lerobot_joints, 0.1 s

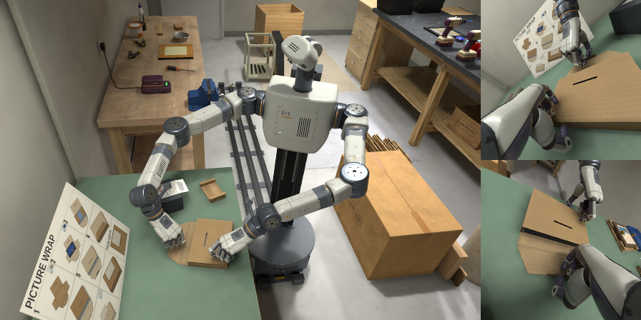R joints 81 43 -88 49 118 -73 -76, 651 -347 881, -2 -10 -99, 26 96 -10, 5, tips 19 33 104, 18 62 108, 6 44 74, -10 40 66, -21 39 60. L joints 84 5 -101 63 79 -27 13, 667 -143 895, 15 -19 -97, -60 76 -25, 31, tips 16 -16 107, 16 -79 108, 6 -44 74, -10 -41 66, -21 -39 60. Torso joints 666. Camera 1313 51 1900, -75 -17 -64, -26 97 4
{"right_j1.pos": 80.9, "right_j2.pos": 43.4, "right_j3.pos": -87.9, "right_j4.pos": 49.1, "right_j5.pos": 117.9, "right_j6.pos": -72.8, "right_j7.pos": -76.1, "right_grip.pos": 5, "right_thumb_x.pos": 19.0, "right_thumb_y.pos": 33.3, "right_thumb_z.pos": 103.8, "right_index_x.pos": 17.8, "right_index_y.pos": 62.4, "right_index_z.pos": 107.6, "right_middle_x.pos": 6.1, "right_middle_y.pos": 43.7, "right_middle_z.pos": 74.1, "right_ring_x.pos": -9.9, "right_ring_y.pos": 40.2, "right_ring_z.pos": 66.1, "right_little_x.pos": -21.4, "right_little_y.pos": 39.2, "right_little_z.pos": 59.8, "left_j1.pos": 84.0, "left_j2.pos": 5.4, "left_j3.pos": -100.6, "left_j4.pos": 62.9, "left_j5.pos": 79.4, "left_j6.pos": -26.7, "left_j7.pos": 13.0, "left_grip.pos": 32, "left_thumb_x.pos": 15.6, "left_thumb_y.pos": -15.5, "left_thumb_z.pos": 107.0, "left_index_x.pos": 15.7, "left_index_y.pos": -79.3, "left_index_z.pos": 107.5, "left_middle_x.pos": 6.4, "left_middle_y.pos": -43.7, "left_middle_z.pos": 74.0, "left_ring_x.pos": -10.3, "left_ring_y.pos": -40.6, "left_ring_z.pos": 65.9, "left_little_x.pos": -21.5, "left_little_y.pos": -38.7, "left_little_z.pos": 59.8, "t1.pos": 666.0}

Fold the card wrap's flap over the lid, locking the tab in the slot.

{"right_j1.pos": 80.5, "right_j2.pos": 42.4, "right_j3.pos": -88.3, "right_j4.pos": 48.1, "right_j5.pos": 117.6, "right_j6.pos": -72.7, "right_j7.pos": -76.2, "right_grip.pos": 8, "right_thumb_x.pos": 19.0, "right_thumb_y.pos": 33.8, "right_thumb_z.pos": 104.3, "right_index_x.pos": 15.8, "right_index_y.pos": 69.0, "right_index_z.pos": 111.6, "right_middle_x.pos": 6.1, "right_middle_y.pos": 43.5, "right_middle_z.pos": 74.1, "right_ring_x.pos": -9.9, "right_ring_y.pos": 40.3, "right_ring_z.pos": 65.6, "right_little_x.pos": -21.4, "right_little_y.pos": 39.3, "right_little_z.pos": 59.3, "left_j1.pos": 83.2, "left_j2.pos": 4.3, "left_j3.pos": -100.6, "left_j4.pos": 60.8, "left_j5.pos": 81.4, "left_j6.pos": -27.6, "left_j7.pos": 10.5, "left_grip.pos": 35, "left_thumb_x.pos": 15.6, "left_thumb_y.pos": -14.9, "left_thumb_z.pos": 106.5, "left_index_x.pos": 14.7, "left_index_y.pos": -83.4, "left_index_z.pos": 110.5, "left_middle_x.pos": 6.4, "left_middle_y.pos": -43.7, "left_middle_z.pos": 74.1, "left_ring_x.pos": -10.4, "left_ring_y.pos": -40.6, "left_ring_z.pos": 66.0, "left_little_x.pos": -20.9, "left_little_y.pos": -38.7, "left_little_z.pos": 60.1, "t1.pos": 665.2}
